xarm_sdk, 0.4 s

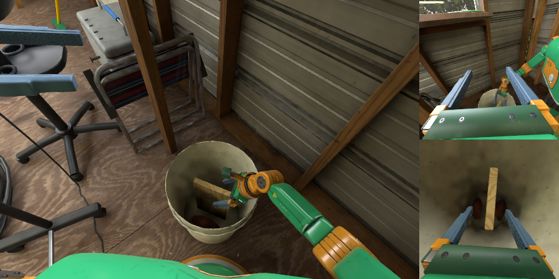R 376 -5 293, 14 48 -86, 96 -29 0, 76. L 327 205 813, 36 -92 -18, -93 -36 -3, 80. Camera 124 9 959, 57 6 -82, 11 -99 0
right.set_servo_cartesian([376.2, -5.0, 292.9, 180.0, -30.2, 73.4])
right.set_gripper_position(807)
left.set_servo_cartesian([327.3, 204.9, 813.4, -169.7, -79.6, -79.3])
left.set_gripper_position(850)

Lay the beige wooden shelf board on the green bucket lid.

right.set_servo_cartesian([379.4, 2.5, 276.6, 179.6, -30.3, 73.4])
left.set_servo_cartesian([327.2, 204.7, 813.4, -169.3, -79.7, -79.8])
